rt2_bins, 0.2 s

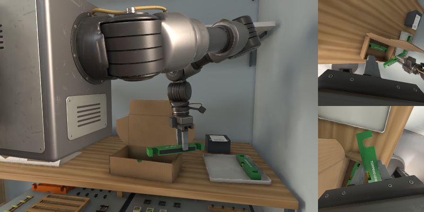R 492 -271 130, 4 -6 -100, -81 -58 0, 37. L 513 87 279, 19 -40 -89, 8 -90 42, 0. Base. Camera -276 -411 365, 95 29 -10, 29 -96 0

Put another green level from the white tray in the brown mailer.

0 124 164 127 128 128 81 190 128 128 128 128 128 128 255 128 128 128
